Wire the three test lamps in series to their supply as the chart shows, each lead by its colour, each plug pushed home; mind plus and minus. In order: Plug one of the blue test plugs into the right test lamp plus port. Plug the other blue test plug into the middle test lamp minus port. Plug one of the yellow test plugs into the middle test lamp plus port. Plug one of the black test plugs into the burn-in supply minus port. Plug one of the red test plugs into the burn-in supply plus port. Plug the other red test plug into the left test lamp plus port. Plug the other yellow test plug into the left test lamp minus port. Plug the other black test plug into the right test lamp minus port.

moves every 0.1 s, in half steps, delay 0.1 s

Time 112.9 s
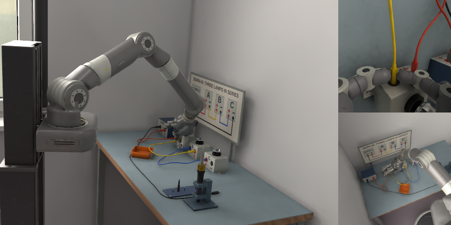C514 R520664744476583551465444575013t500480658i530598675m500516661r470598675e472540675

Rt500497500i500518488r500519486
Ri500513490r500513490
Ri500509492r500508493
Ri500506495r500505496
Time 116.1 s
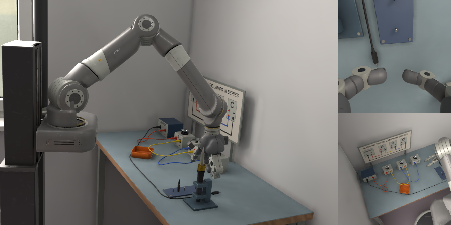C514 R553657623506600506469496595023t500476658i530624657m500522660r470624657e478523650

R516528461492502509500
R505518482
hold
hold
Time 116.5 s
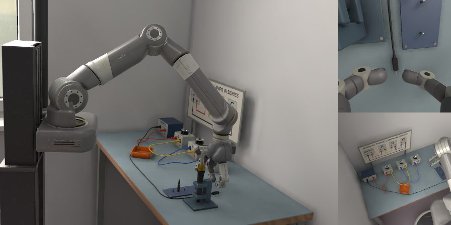C514 R556662615500600502470498596023t500476658i530624657m500522660r470624657e486531648

R500500500500500500500
hold
hold
R497516501
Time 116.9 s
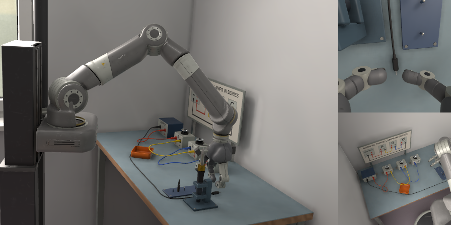C514 R556662615500600502470498596023t500476658i530624657m500522660r470624657e486531648

R496534502
R496542502500502500500
R499538502
R498526499e511518504
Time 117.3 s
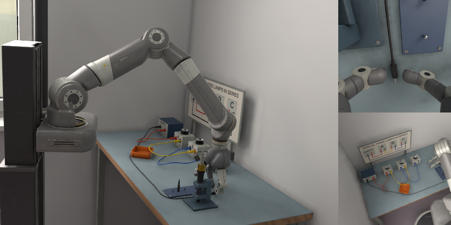C514 R555669616499600502471498596023t500476658i530624657m500522660r470624657e488534648

R500516500
hold
hold
hold
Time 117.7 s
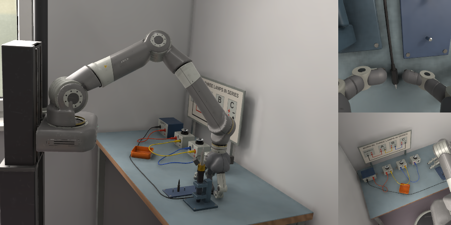C514 R555672615500600502471498596023t500476658i530624657m500522660r470624657e490537648

R500500500t500505500m500495500
hold
Rm500495500
Rt500504500m500495500
Rt500503500m500495500
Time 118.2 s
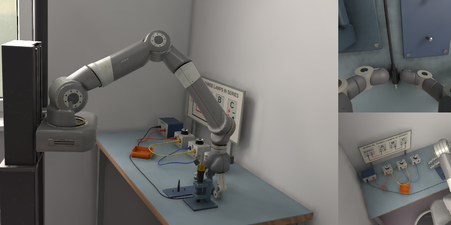C514 R555672616500600502471498596015t500480658i530624657m500518660r470624657e490537648

Rt500503500m500495500
Rt500504500m500495500
Rt500504500m500495500
Rt500504500m500495500
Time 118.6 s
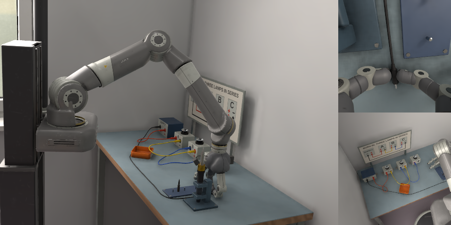C514 R555672616500600502471498596005t500483658i530624657m500512660r470624657e490537648

Rt500500499m500499499
Rt500506496i500497502m500489493r500497503
Rt500512491i500494505m500479485r500494505
Rt500517488i500493506m500473479r500493506
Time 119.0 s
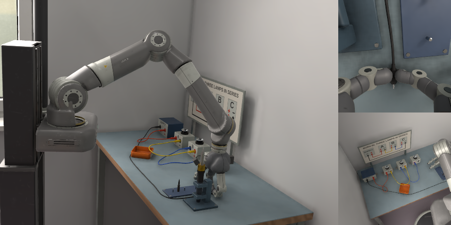C514 R555672616500600502471498596003t500484658i530624658m500510660r470624657e490537648

Ri500492506m500473480r500492506
Rt500518489i500492506m500472480r500492506
Ri500492506r500492506
Ri500492505r500492505
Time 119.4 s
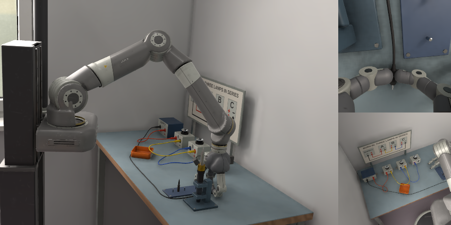C514 R555672616500600502471498596001t500485658i530614666m500510660r470614665e490537648

Ri500492505m500472479r500492505
Ri500492505r500492505
Ri500492505r500492505
hold
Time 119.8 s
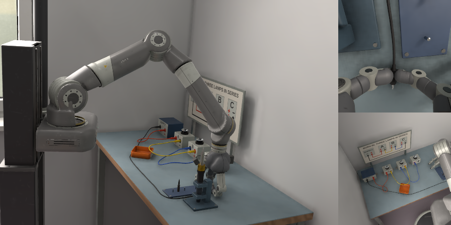C514 R555672616499600503471497596001t500485658i530610668m500510660r470609668e490537648

R500494496i500492505r500492505
R500484496
R499476497i500492505r500492505
R500470500i500494503r500493504
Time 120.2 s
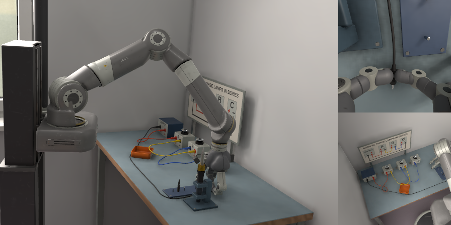C514 R555669615500600502471498596001t500485658i530603673m500510660r470602673e489535648

R500466500
R500466500
R503476499i500498501
R502492501i500497501r500499500
